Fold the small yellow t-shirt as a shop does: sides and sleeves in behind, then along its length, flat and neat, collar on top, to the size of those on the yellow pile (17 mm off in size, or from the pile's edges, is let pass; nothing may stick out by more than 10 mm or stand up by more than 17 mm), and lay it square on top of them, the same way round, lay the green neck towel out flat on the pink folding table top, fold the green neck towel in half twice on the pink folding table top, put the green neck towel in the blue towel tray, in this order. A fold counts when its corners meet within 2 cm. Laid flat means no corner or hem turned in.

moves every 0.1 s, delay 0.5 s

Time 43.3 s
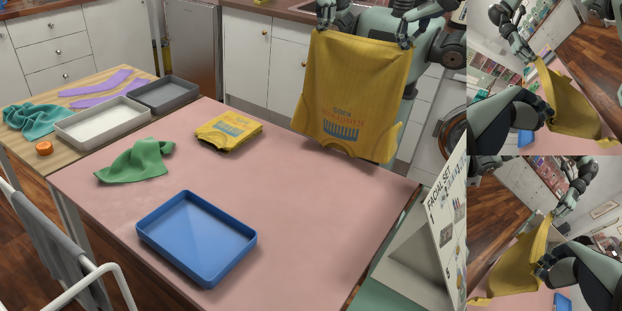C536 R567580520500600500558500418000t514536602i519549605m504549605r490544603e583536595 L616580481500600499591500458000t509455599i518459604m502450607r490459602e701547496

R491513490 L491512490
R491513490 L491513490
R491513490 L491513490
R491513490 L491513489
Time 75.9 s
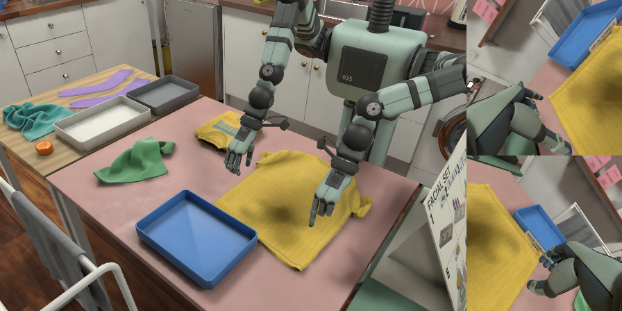C536 R507658451500600500437500423038t512513605i518566606m504562604r490563602e543559516 L555658406500600501563499577060t512510603i513411604m505464563r492466556e631579434

Rm500500495r500500494
R501500502t500501500i500499500 L501499502t500499501i499502501
R503500506500498500500 L504499505499501500500
R505499511500496500500t500503501i500498501 L508499509499502500500i499504501e508503496
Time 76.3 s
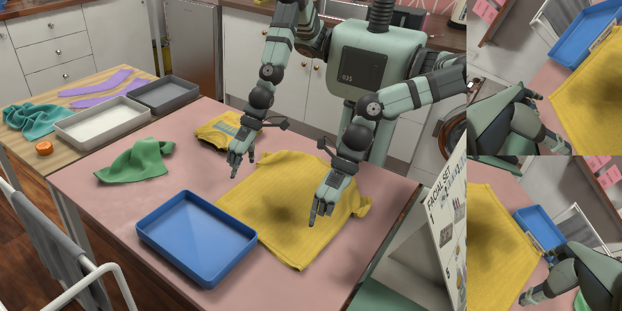C536 R507658451500600500437500423058t512492604i513587605m505537569r491534564e543559516 L555658406500600501563499577060t512510603i513411604m505464563r492466556e631579434

R506498514500494500500 L511499511500502500500t500498500i500501500e511501496
R508499515500493500500t500504501i499500500 L513499512500502500500t500491502i500507502m500500499r500500499
R509500517499492500500t500506502i500497501 L513499513500502500500t500496501i500499500r500499500
R509500519500492500500t500514502i500488502m500500498r500500498 L514499514500502500500t500494501i500502500r500499500
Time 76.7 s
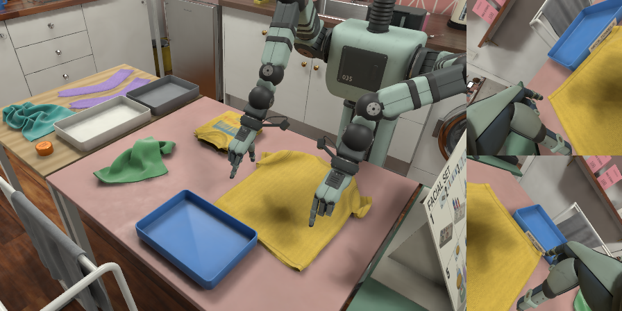C536 R508659451500600500437500422058t512491603i513586605m505536563r491534556e543559517 L555658406500600501563499577060t512510603i513411604m505464563r492466556e632579433

R509499519500491500500t500502500i500498500m501500500r500500499 L515499515500503500500t500485502i500512502m500500498r500500499
R509499520500491500500t500501499i500499499 L517499516500503500500t500499499i500500499m500500501r500501500
R510500521500491500500t500498498i500502498m500500501r500500501 L517499516500503500500t500499499i500500499m500500501
R511500521500490500500t500501499i500498499 L517500517500503500500i500497498r500500501
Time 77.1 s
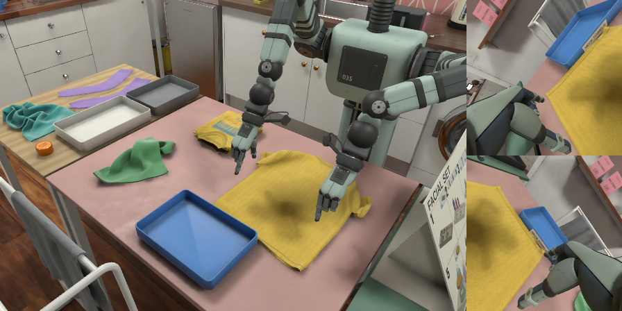C536 R511658457500600500444500417054t513494605i513585605m505537562r491534556e541555521 L560658411500600500566500575051t513505605i512419606m505464563r492466555e637578432

R510499521500490499500t500504500i500496500 L517500516500503500500t500498499i500502498
R510500522500490499500t500505500i500494500 L517500516500503500500t500496500i500503498
R510500521500491500500t500505500i500494500 L516499516500502500500t500495500e513500499
R510500520500491500500t500504500i500495500 L516499516500502500500t500495500i500504499e512502499
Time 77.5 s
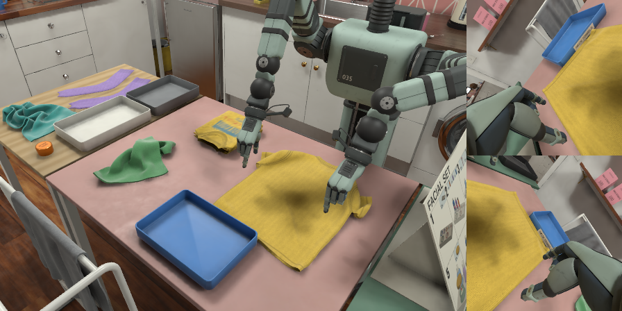C536 R514658465500600500456500410046t513500605i513579606m506536562r491534555e540552526 L566658417500600500569500572041t513497606i512423607m505464562r492466555e644576432

R510499519500491500500t500504500i500495500 L516499516500503500500t500496500
R509499519500492500500t500504500i500495500 L515499514500503500500t500496500i500505500
R508500517500492499500i500495500 L513500513500502500500t500496500i500505500
R507500516500493499500t500504500i500495500 L512500512500502500500t500496500i500505500
